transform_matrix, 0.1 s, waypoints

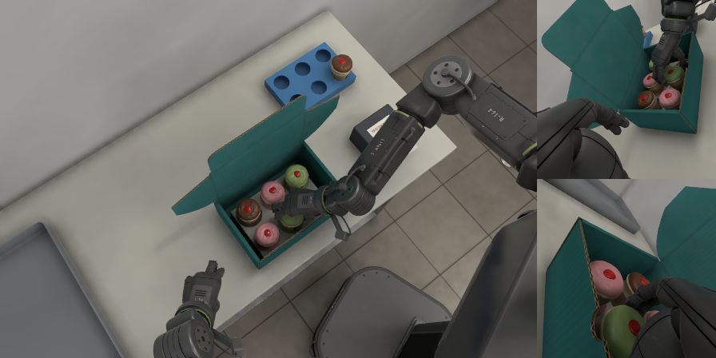R 474 -14 79, 12 7 -99, 88 46 14, 52, tips 13 7 104, 20 71 105, 5 72 105, -8 35 49, -18 34 45. L 499 240 238, 0 0 -100, -47 88 0, 79, tips 13 7 104, 20 -85 106, 5 -85 106, -8 -34 56, -18 -32 50. Base. Camera 371 253 1139, 18 -28 -94, -83 -55 1
right matrix: -0.468 0.876 0.118 0.474 0.884 0.463 0.069 -0.014 0.006 0.136 -0.991 0.079; gripper: 0.052; thumb: 0.013 0.007 0.104; index: 0.020 0.071 0.105; middle: 0.005 0.072 0.105; ring: -0.008 0.035 0.049; little: -0.018 0.034 0.045
left matrix: -0.883 -0.470 -0.004 0.499 -0.470 0.883 -0.004 0.240 0.006 -0.002 -1.000 0.238; gripper: 0.079; thumb: 0.013 0.007 0.104; index: 0.020 -0.085 0.106; middle: 0.005 -0.085 0.106; ring: -0.008 -0.034 0.056; little: -0.018 -0.032 0.050
base: 0.000 0.000 0.000

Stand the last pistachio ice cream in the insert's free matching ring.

right matrix: -0.468 0.876 0.118 0.475 0.883 0.463 0.070 -0.013 0.006 0.137 -0.991 0.074; gripper: 0.054; thumb: 0.013 0.006 0.104; index: 0.020 0.073 0.105; middle: 0.005 0.073 0.105
left matrix: -0.879 -0.476 -0.003 0.499 -0.476 0.879 -0.003 0.240 0.004 -0.001 -1.000 0.238; thumb: 0.013 0.007 0.105; ring: -0.008 -0.034 0.054; little: -0.017 -0.032 0.050
